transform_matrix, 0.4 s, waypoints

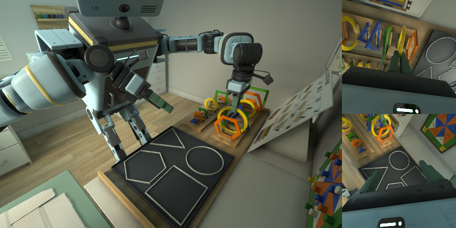R 492 -153 1024, 57 50 -65, 81 -46 36, 100. L 622 127 944, 0 1 -100, -1 -100 -1, 6. Base. Camera 790 -460 1253, -56 65 -51, 76 65 -1
right matrix: 0.113 0.812 0.572 0.492 0.736 -0.455 0.502 -0.153 0.668 0.364 -0.649 1.024; gripper: 0.100
left matrix: 1.000 -0.008 0.002 0.622 -0.008 -1.000 0.006 0.127 0.002 -0.006 -1.000 0.944; gripper: 0.006
base: 0.000 0.000 0.000

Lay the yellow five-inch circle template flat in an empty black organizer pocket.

right matrix: 0.268 0.603 0.751 0.479 0.535 -0.742 0.404 -0.082 0.801 0.294 -0.522 1.014; gripper: 0.067
left matrix: 0.982 0.187 -0.037 0.611 0.189 -0.982 0.033 0.119 -0.030 -0.039 -0.999 0.980; gripper: 0.000
